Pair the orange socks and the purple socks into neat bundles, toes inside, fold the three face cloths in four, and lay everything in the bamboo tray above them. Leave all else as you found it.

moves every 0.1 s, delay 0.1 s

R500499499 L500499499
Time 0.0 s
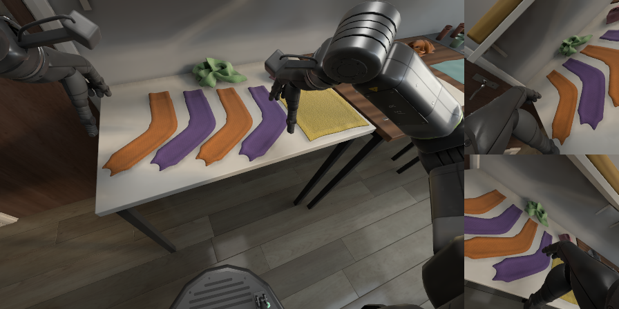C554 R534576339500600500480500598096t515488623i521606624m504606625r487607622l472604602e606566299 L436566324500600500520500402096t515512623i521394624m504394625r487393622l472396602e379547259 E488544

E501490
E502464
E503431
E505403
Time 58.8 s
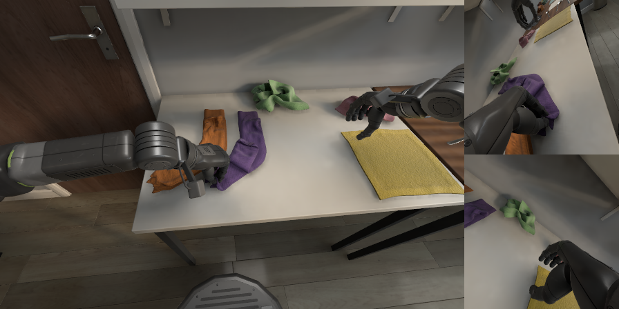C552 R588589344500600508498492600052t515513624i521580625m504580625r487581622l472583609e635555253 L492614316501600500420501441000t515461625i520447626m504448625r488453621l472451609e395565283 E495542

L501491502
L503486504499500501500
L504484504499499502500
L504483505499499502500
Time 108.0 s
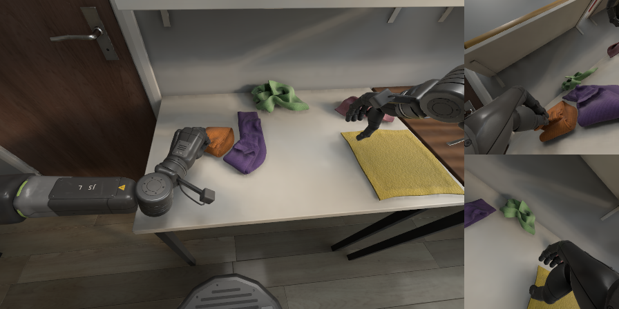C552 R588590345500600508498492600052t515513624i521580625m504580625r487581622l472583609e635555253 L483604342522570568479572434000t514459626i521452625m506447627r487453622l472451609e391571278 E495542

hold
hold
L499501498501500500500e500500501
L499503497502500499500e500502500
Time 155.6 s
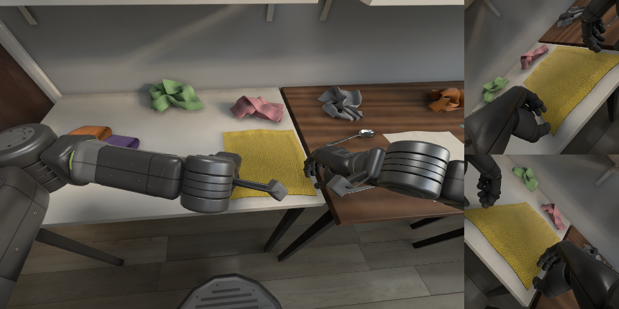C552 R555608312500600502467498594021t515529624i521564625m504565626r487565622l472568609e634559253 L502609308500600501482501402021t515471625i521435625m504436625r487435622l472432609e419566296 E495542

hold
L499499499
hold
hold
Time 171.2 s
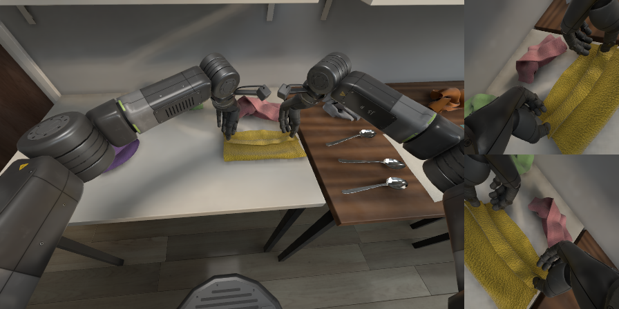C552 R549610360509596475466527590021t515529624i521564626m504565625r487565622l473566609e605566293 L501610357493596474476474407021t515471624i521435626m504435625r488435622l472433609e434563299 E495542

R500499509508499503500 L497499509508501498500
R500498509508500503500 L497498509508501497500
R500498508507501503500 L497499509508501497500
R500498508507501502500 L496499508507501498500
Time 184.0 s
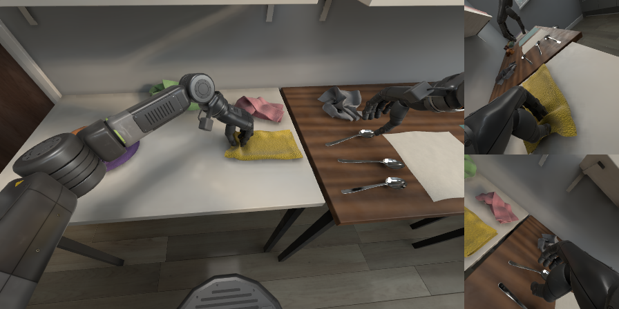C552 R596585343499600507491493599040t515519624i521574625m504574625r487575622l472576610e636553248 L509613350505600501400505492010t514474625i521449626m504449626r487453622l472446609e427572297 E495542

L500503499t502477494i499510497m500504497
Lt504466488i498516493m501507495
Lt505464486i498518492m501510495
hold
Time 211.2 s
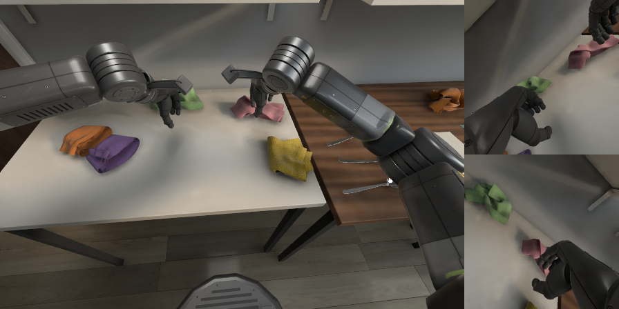C552 R520589361499600508492492599028t515526624i521568626m504568626r487569621l472571609e589571301 L461590351500600505491505401036t515478625i521428626m504428625r488427621l473425609e392543280 E495542

hold
Ri500501500
Rt500492501i500510500m500504500
Rt498473501i500528498m500521500r500511501l500504500
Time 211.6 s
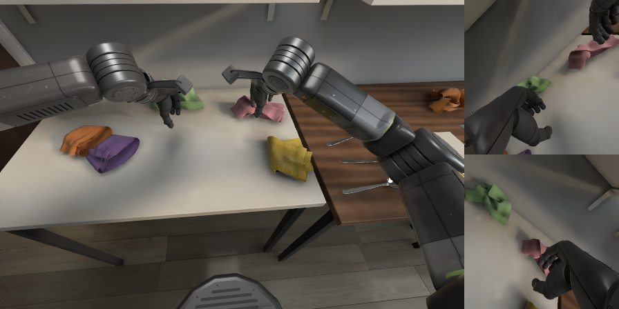C552 R520589361499600508492492599031t515524624i521571626m504569626r487569621l472571609e590571301 L461590351500600505491505401036t515478625i521428626m504428625r488427621l473425609e392543280 E495542

Rt498457495i500546490m500539495r500528499l499516499
Rt500450483i500548483m500552485r500546491l495539488
Rt500466485i500532485m500537486r500549482l497541483
Rt498480487i500516490l498532480
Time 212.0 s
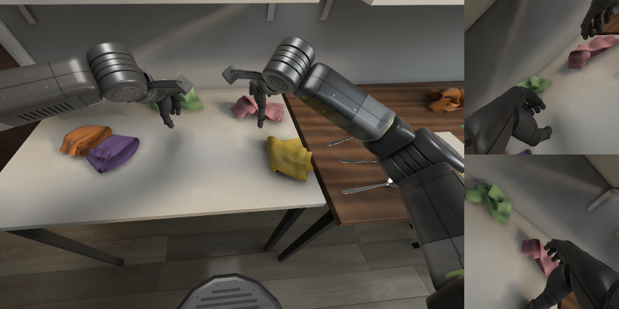C552 R520589361499600508492492599096t514472614i521624611m504621615r487615614l468607600e590571301 L461590351500600505491505401036t515478625i521428626m504428625r488427621l473425609e392543280 E495542

Rt501492493m500509493l502515487
Rl502506493
Rt502499497i500501499m500504497l501504495
R501499498l499504495
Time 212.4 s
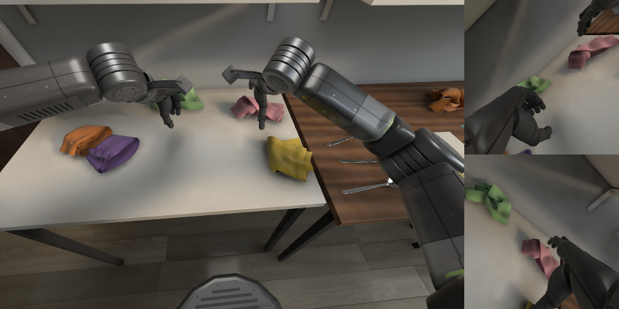C552 R520589361499600508492492599096t515464607i521629607m504630608r487630604l471621588e590571301 L461590351500600505491505401036t515478625i521428626m504428625r488427621l473425609e392543280 E495542

R506499493l499503496
R512499488499500500500l499503496
R517500484
R518501482498500500500l499502497
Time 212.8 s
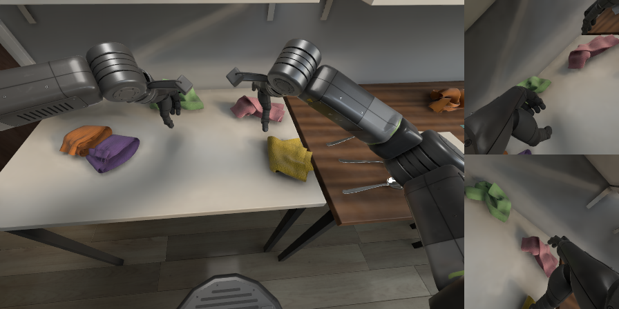C552 R524589358499600507492493599096t515464606i521630607m504630608r487630604l470623585e594571299 L461590351500600505491505401036t515478625i521428626m504428625r488427621l473425609e392543280 E495542

R519503481
R520504480498500500500
R521506480498500500500e520506485
R521507480498500499500e519506484
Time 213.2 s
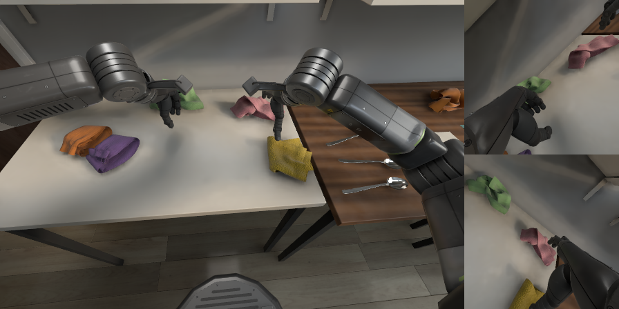C552 R532591350499600505492495600096t515464606i521630607m504630608r487630604l470623586e602573294 L461590351500600505491505401036t515478625i521428626m504428625r488427621l473425609e392543280 E495542

R521509480498500499500
R520510481498500500500
R519511482498500500500
R518512483498500500500
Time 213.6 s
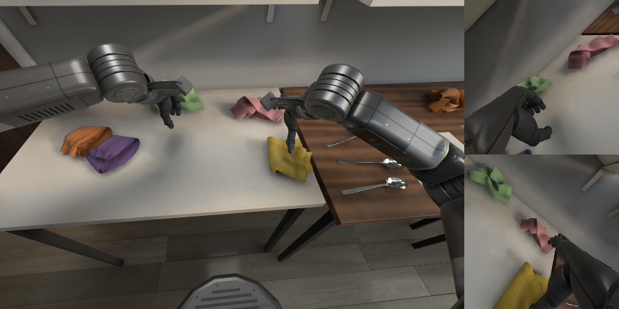C552 R540595343500600503492497600096t515464606i521630607m504630608r487630604l470623586e610575287 L461590352500600505491505401036t515478625i521428626m504428625r488427621l473425609e392543280 E495542

R517512484498500500500
R516513485498500500500
R514514487
R512516488499499500500
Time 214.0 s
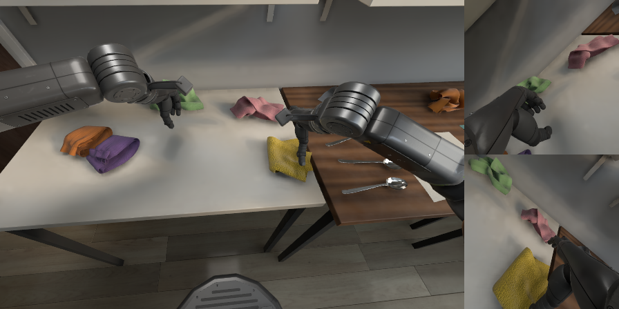C552 R546601338500600501492499600096t515464606i521630607m504630608r487630604l470623586e617575280 L461590352500600505491505401036t515478625i521428626m504428625r488427621l473425609e392543280 E495542

R510518489498500500500
R509519491
R508518493
R506516494
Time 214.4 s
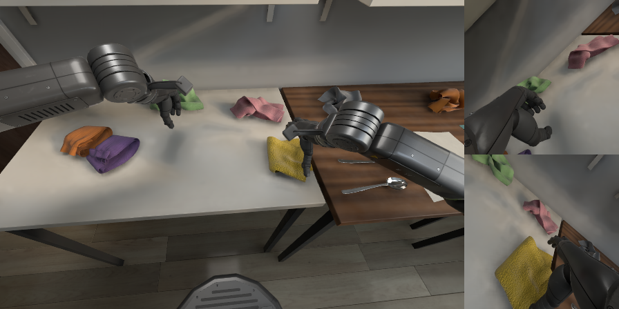C552 R550608334500600499492501600096t515464606i521630607m504630608r487630604l470623586e621576274 L461590352500600505491505401036t515478625i521428626m504428625r488427621l473425609e392543280 E495542

R503509496
hold
R500499499
hold
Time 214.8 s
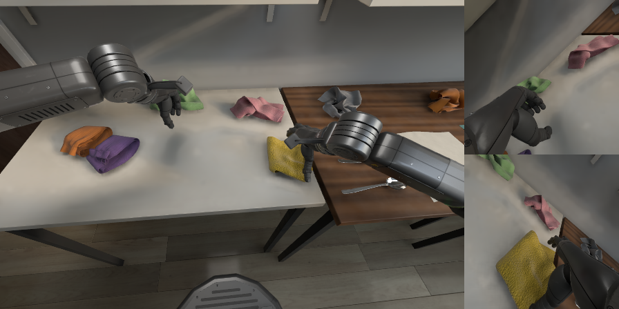C552 R551611333500600499492501600096t515464606i521630607m504630608r487630604l470623586e622577272 L461590352500600505491505401036t515478625i521428626m504428625r488427621l473425609e392543280 E495542

hold
R499502499
R497508498500499499500
R496513498
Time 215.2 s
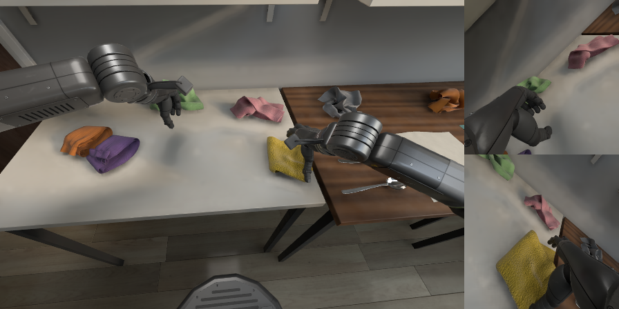C552 R550612333500600499492501600096t515464606i521630607m504630608r487630604l470623586e621577272 L461590352500600505491505401036t515478625i521428626m504428625r488427621l473425609e392543280 E495542

R496514498
R497512498
R498508498
R500505499
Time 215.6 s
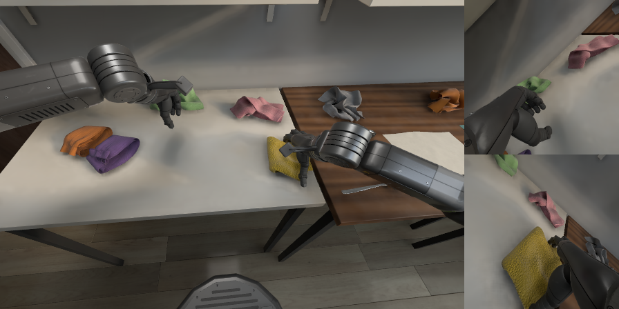C552 R549617333501600499491501600096t515464606i521630607m504631608r487630604l470623586e621579272 L461590352500600505491505401036t515478625i521428626m504428625r488427621l473425609e392543280 E495542

R500504499
hold
R500501499
hold
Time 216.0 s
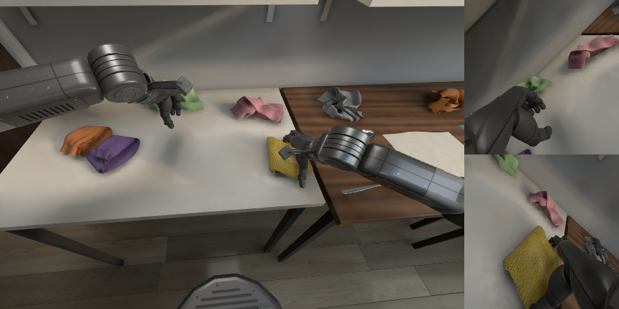C552 R549618333500600500491500600096t515464606i521630607m504631607r487630604l470623586e621580272 L461590352500600505491505401036t515478625i521428626m504428625r488427621l473425609e392543281 E495542

Rm501499501
Rm501498502
hold
hold
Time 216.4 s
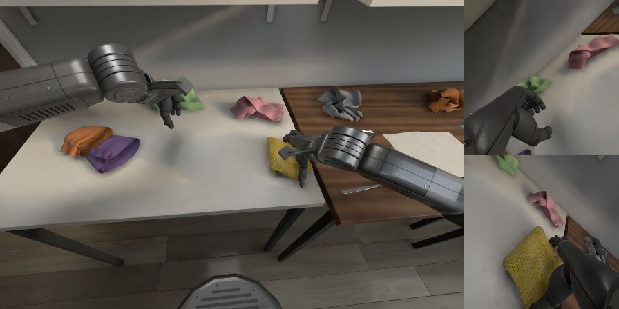C552 R549618333500600500491500600096t515464606i521630607m504631608r487630604l470623585e621580272 L461590352500600505491505401036t515478625i521428626m504428625r488427621l473425609e392543281 E495542

R500500500t500504505i500495505m500494505r500496505l502495506
R500499502
R499499504i500495505r500495504
R499500504t500503503i500493505m500494505r500494504
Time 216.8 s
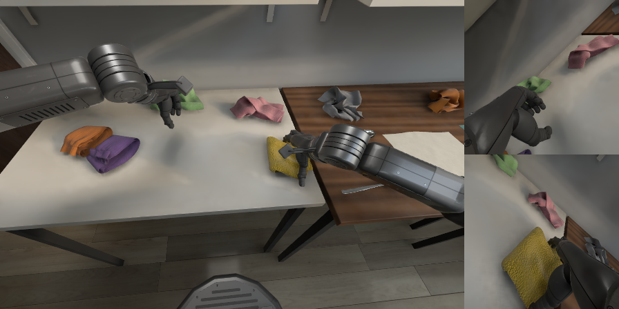C552 R549617334500600500491500600096t515468610i521626611m504627611r487626609l472618591e621579272 L461590352500600505491505401036t515478625i521428626m504428625r488427621l473425609e392543281 E495542

R500500503m500495504
Rt500503503m500495504
R500502500t500503502
Rt500506503i500494503m500497501r500495504l500496504
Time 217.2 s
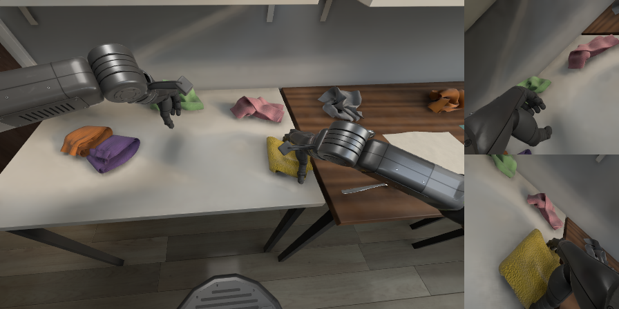C552 R549617336500600501491499600096t515471614i521622614m504623614r487622611l472618592e620579273 L461590352500600505491505401036t515478625i521428626m504428625r488427621l473425609e392543281 E495542

Rt500514507i500489505m500494502r500494504
Rt500518508i500487506m500493503r500495504l500496503
Rt500512505i500490505r500496503l500498502
Rt500505501i500493503m500496502r500496502
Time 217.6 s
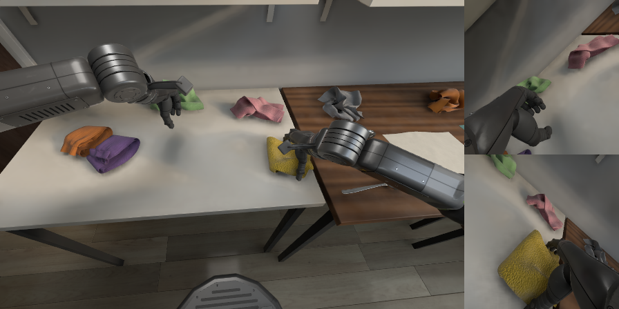C552 R549616336500600501491499600096t515485620i520615617m504619616r487618615l472613596e620579273 L461590352500600505491505401036t515478625i521428626m504428625r488427621l473425609e392543281 E495542

Rt500500499i500496503m500498502r500496502l500498502
Rt500496498r500496502l500497502
Rt500495498i501497502m500498502r500495503l500497502
R501505498i501497502m501497503r500494503l500497502
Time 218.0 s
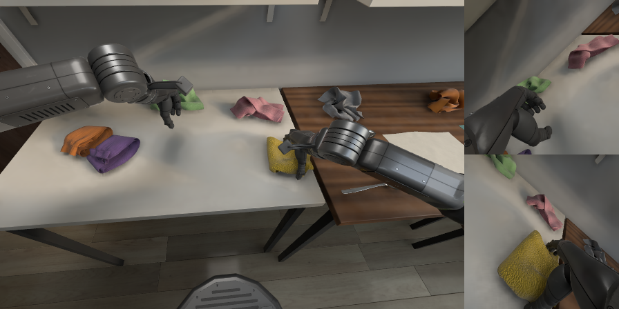C552 R549616336500600502491498600096t515482619i520615618m503618617r487616617l472610598e620579273 L461590352500600505491505401036t515478625i521428626m504428625r488427621l473425609e392543281 E495542

Rt500497499
Rt499498499l500498501
R501500496t498496499i500501499m500501500r500499500l500502498
R501494495t499490495i500509494m500507495r500507495l499511491
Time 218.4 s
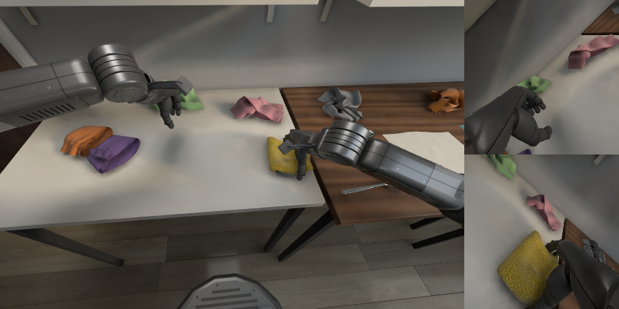C552 R549616336500600502491498600096t514479617i521615619m504618618r487614618l472608599e620579273 L461590352500600505491505401036t515478625i521428626m504428625r488427621l473425609e392543281 E495542

R501487496t498486491i500513490m500509493r501511491l498516485
R500479499t500489491i500512490m500509492r500515488l498512488
R500474500t502494494m500507493l499507492
R499474500t502498496m500504496
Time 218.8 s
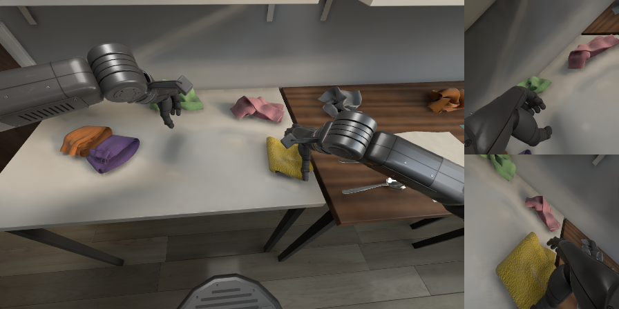C552 R549609335500600499491501600096t514465608i521629608m504628610r487629606l470624585e620577274 L461590352500600505491505401036t515478625i521428626m504428625r488427621l473425609e392543280 E495542

R498477502
R496480503
R493482504500500500500
R490481506
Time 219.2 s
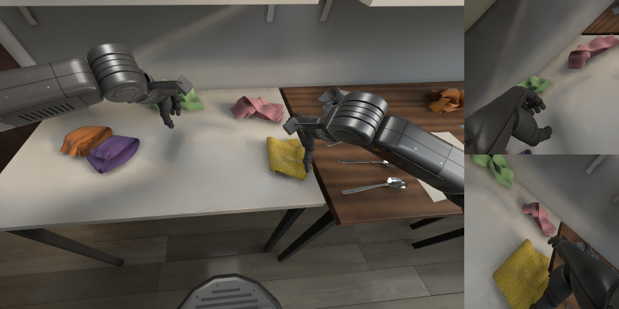C552 R548601336501600499491501600096t515464606i521630607m504630608r487631605l469625583e618574278 L461590352500600505491505401036t515478625i521428626m504428625r488427621l473425609e392543280 E495542

R485482508501500500500
R481483510
R477485512501501500500
R475486513
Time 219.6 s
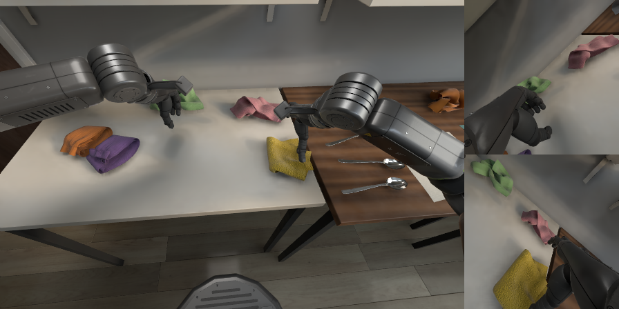C552 R541595340500600500492500600096t515464606i521630607m504630608r487631605l469625583e611573286 L461590352500600505491505401036t515478625i521428626m504428625r488427621l473425609e392543280 E495542

R473488513502500500500
R472490514
R471492514502500501500
R472494514
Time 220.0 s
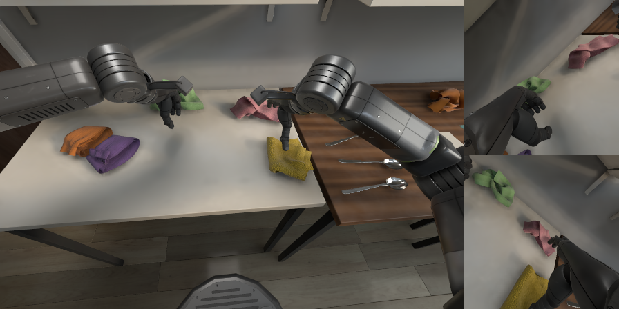C552 R531591346500600501492499600096t515464606i521630607m504630608r487631605l469625583e601573294 L461590352500600505491505401036t515478625i521428626m504428625r488427621l473425609e392543280 E495542

R474496513
R477497511502500500500
R484498507
hold
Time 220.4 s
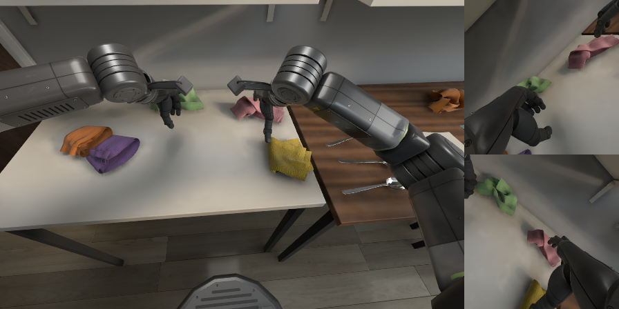C552 R522590351500600503492497600096t515464606i521630607m504630608r487631605l469625583e593572299 L461590351500600505491505401036t515478625i521428626m504428625r488427621l473425609e392543280 E495542

hold
hold
hold
R510499500 L507499495500501500500t500498500i500502500m500501500r500501500l500501500
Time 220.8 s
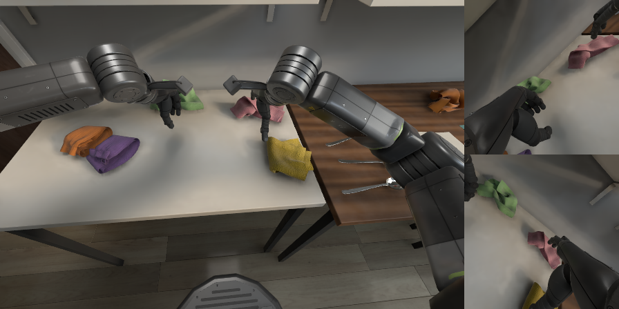C552 R521590351500600503492497600096t515464606i521630607m504630608r487631605l469625583e593572300 L461590351500600505491505401036t515478625i521428626m504428625r488427621l473425609e392543280 E495542

R520499501 L514499491500502500500t500495499i500503499r500502500l500502500
R528498501 L521499488500504500500t501491499i500505499m500502500e508496506
R531497501e522502487 L524499487500504500500t501500500i500501500
R532497501 L525499486499504500500t500503500i500499500
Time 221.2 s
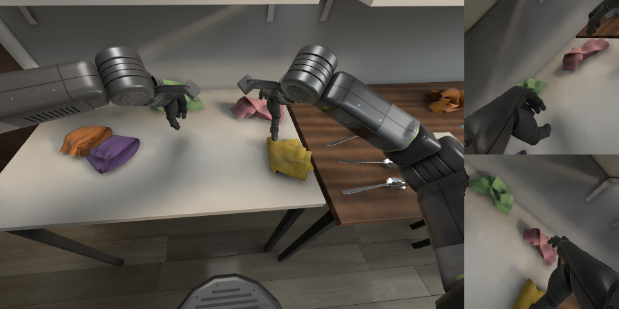C552 R530590352500600503492497600096t515464606i521630607m504630608r487631605l469625583e600572295 L468590348501600505487505401027t515472624i521432625m504429625r488429621l473427609e394542282 E495542

R533498502 L526500486499505500500
R535497502501501500500 L528499486500505500500i500499500
R536497501 L530500485500505500500
R537497501501500500500 L532500484499505500500e517495511
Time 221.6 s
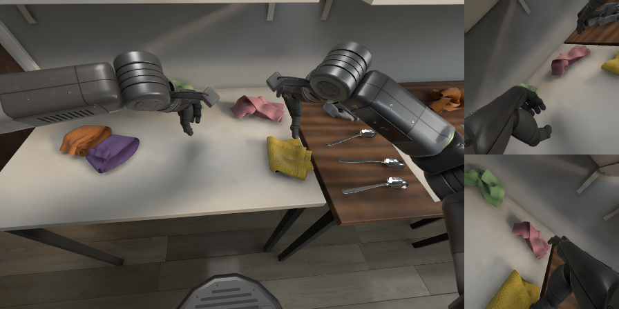C552 R544589352500600504493496600096t515464606i521630607m504630608r487631605l469625583e609571288 L479590342501600504480505402032t515477624i521430625m504430625r488429621l473427609e399541286 E495542

R537497501 L533500484499505500500
R537497500 L534500484500505500500
R537497499 L535501484500504500500
R536496499501500500500 L536501485500504499500
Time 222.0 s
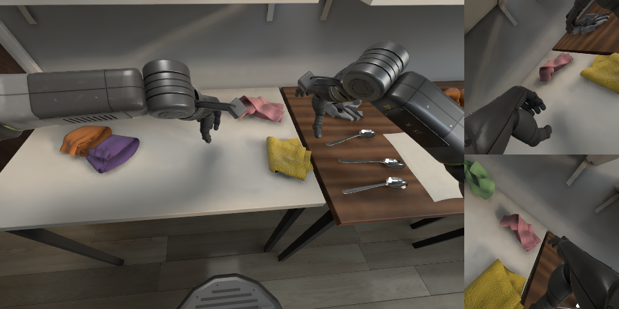C552 R559588353499600504492496600096t515464606i521630607m504630608r487631605l469625583e618569280 L492591336501600504474504403032t515477624i521430625m504430625r488429621l473427609e407540291 E495542

R534496499 L536501485500504499500
R532497498 L537501486500504500500e529497512
R531496497 L538502486500504500500
R529496496501500500500 L541502486500504500500
